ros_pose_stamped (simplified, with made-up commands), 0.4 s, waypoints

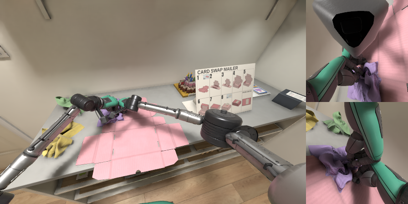R 614 120 14, 22 8 -97, 80 56 23, 0, tips 12 68 112, 20 38 119, 4 40 120, -13 51 122, -27 53 109. L 592 176 47, 31 18 -93, -69 72 -9, 0, tips 14 -52 121, 27 -53 126, 5 -38 120, -13 -48 122, -27 -49 109. Base. Head -6 33. Camera 146 -9 490, 75 -8 -66, -10 -99 1
right_pose: {position: {x: 0.6140, y: 0.1203, z: 0.0141}, orientation: {x: 0.462, y: 0.879, z: 0.087, w: 0.081}}
right_gripper: {position: 0.0000}
right_thumb: {thumb_x: 0.0118, thumb_y: 0.0683, thumb_z: 0.1120}
right_index: {index_x: 0.0199, index_y: 0.0381, index_z: 0.1192}
right_middle: {middle_x: 0.0045, middle_y: 0.0405, middle_z: 0.1198}
right_ring: {ring_x: -0.0126, ring_y: 0.0510, ring_z: 0.1219}
right_little: {little_x: -0.0275, little_y: 0.0529, little_z: 0.1093}
left_pose: {position: {x: 0.5924, y: 0.1761, z: 0.0472}, orientation: {x: -0.372, y: 0.910, z: 0.023, w: 0.180}}
left_gripper: {position: 0.0000}
left_thumb: {thumb_x: 0.0140, thumb_y: -0.0524, thumb_z: 0.1208}
left_index: {index_x: 0.0273, index_y: -0.0526, index_z: 0.1264}
left_middle: {middle_x: 0.0050, middle_y: -0.0384, middle_z: 0.1200}
left_ring: {ring_x: -0.0125, ring_y: -0.0475, ring_z: 0.1220}
left_little: {little_x: -0.0272, little_y: -0.0492, little_z: 0.1094}
base: {forward: 0.0000, left: 0.0000, turn_left: 0.000}
head: {pan: -0.102, tilt: 0.579}

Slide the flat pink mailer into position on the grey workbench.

right_pose: {position: {x: 0.6136, y: 0.1152, z: -0.0081}, orientation: {x: 0.464, y: 0.879, z: 0.077, w: 0.081}}
right_thumb: {thumb_x: 0.0183, thumb_y: 0.0741, thumb_z: 0.1085}
right_index: {index_x: 0.0190, index_y: 0.0328, index_z: 0.1173}
right_middle: {middle_x: 0.0044, middle_y: 0.0415, middle_z: 0.1202}
right_little: {little_x: -0.0274, little_y: 0.0530, little_z: 0.1093}
left_pose: {position: {x: 0.5947, y: 0.1764, z: 0.0451}, orientation: {x: -0.372, y: 0.911, z: 0.023, w: 0.179}}
left_thumb: {thumb_x: 0.0174, thumb_y: -0.0616, thumb_z: 0.1165}
left_index: {index_x: 0.0198, index_y: -0.0363, index_z: 0.1204}
left_middle: {middle_x: 0.0045, middle_y: -0.0424, middle_z: 0.1226}
left_ring: {ring_x: -0.0125, ring_y: -0.0474, ring_z: 0.1219}
left_little: {little_x: -0.0271, little_y: -0.0492, little_z: 0.1094}
base: {forward: 0.0000, left: -0.0001, turn_left: 0.000}
head: {pan: -0.099, tilt: 0.579}
